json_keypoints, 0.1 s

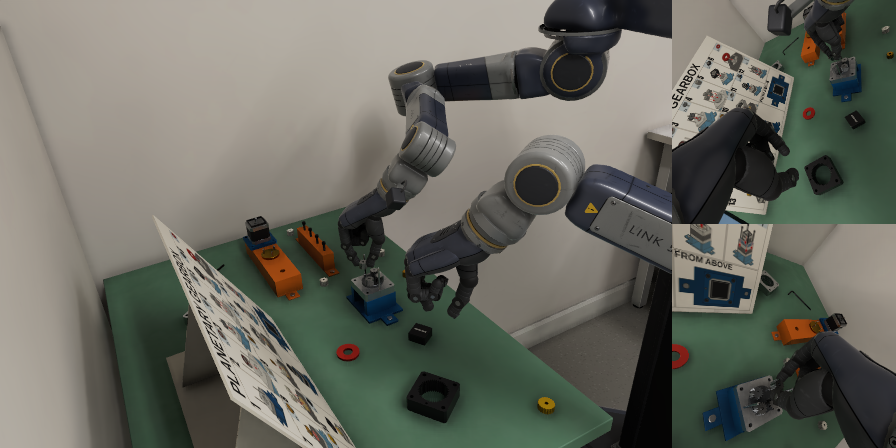R 488 -265 96, 0 0 -100, 71 -71 0, 1, tips 15 35 124, 16 59 126, 7 44 68, -10 41 60, -21 40 54. L 509 -4 171, 0 0 -100, -57 82 0, 8, tips 15 -30 124, 15 -64 125, 6 -43 74, -10 -40 65, -22 -39 60. Base. Camera 846 462 607, -35 -81 -47, -90 44 -9
{"right": {"points": [488.5, -264.6, 216.4, 480.5, -257.5, 96.4, 495.4, -272.3, 96.4], "thumb": [15.1, 35.4, 124.4], "index": [16.0, 59.1, 125.6], "middle": [6.7, 43.6, 67.8], "ring": [-9.5, 41.3, 59.6], "little": [-21.2, 40.5, 54.1]}, "left": {"points": [509.0, -4.2, 291.3, 501.1, 7.5, 171.3, 517.3, -15.8, 171.3], "thumb": [15.0, -30.2, 124.0], "index": [15.1, -63.9, 125.3], "middle": [6.1, -43.3, 73.8], "ring": [-10.2, -39.7, 65.5], "little": [-21.6, -39.0, 59.5]}, "base": [0.0, 0.0, 0.000]}

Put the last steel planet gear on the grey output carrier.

{"right": {"points": [488.7, -264.4, 210.7, 481.1, -257.7, 90.7, 495.3, -271.8, 90.7], "thumb": [15.9, 41.2, 122.4], "index": [16.5, 53.6, 123.5], "middle": [6.6, 43.6, 67.6], "ring": [-9.6, 41.4, 59.4], "little": [-20.9, 40.5, 54.1]}, "left": {"points": [509.3, -4.1, 291.2, 501.2, 7.8, 171.2, 517.6, -15.8, 171.2], "thumb": [15.2, -30.2, 124.1], "index": [14.9, -63.1, 125.2], "middle": [5.7, -43.6, 73.5], "little": [-21.3, -39.1, 59.6]}}
